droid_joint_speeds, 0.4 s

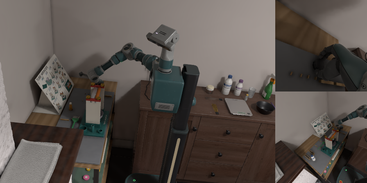R joints 85 56 -123 76 64 -77 135, 509 -487 33, 0 0 -100, -21 -98 0, 33, tips 15 23 124, 24 71 125, 6 71 125, -10 40 63, -21 39 58. Torso joints 709. Base. Camera 206 1353 1194, -1 -85 -52, -99 -5 10

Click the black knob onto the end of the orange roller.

[0.09, 0.06, 0.02, 0.10, -0.01, -0.09, -0.03, 0.81, 0.000, 0.000, 0.000, 0.000, 0.000, 0.000, 0.000, -0.004, -0.001, 0.000, -0.001, -0.010, -0.001, 0.000, -0.007, 0.000, 0.000, 0.000, 0.000]
